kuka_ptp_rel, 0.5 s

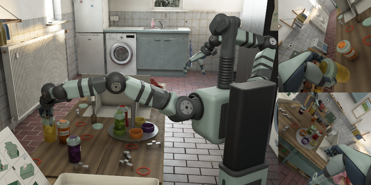R joints 154 40 81 118 57 -36 -39, 354 -58 333, 0 -1 -100, 63 78 -1, 81, tips 13 -10 103, 18 89 104, 3 90 105, -11 90 102. L joints 152 54 -50 47 -38 -46 -24, 409 712 173, 1 0 -100, -98 -18 -1, 52, tips 13 -7 105, 21 -72 105, 5 -72 105, -8 -35 48. Torso joints 636. Base. Camera -886 874 720, 85 -41 -31, -44 -90 0

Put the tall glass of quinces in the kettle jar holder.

R: PTP_REL {A1 -0.04, A2 -0.07, A3 -0.03, A4 -0.09, A5 0.00, A6 0.00, A7 -0.05}
L: PTP_REL {A1 8.57, A2 -21.97, A3 -7.85, A4 17.79, A5 8.66, A6 3.56, A7 15.60}
L: GRIP(36.7)
L: SET_ring({ring_x -1.0, ring_y -0.9, ring_z -0.8})
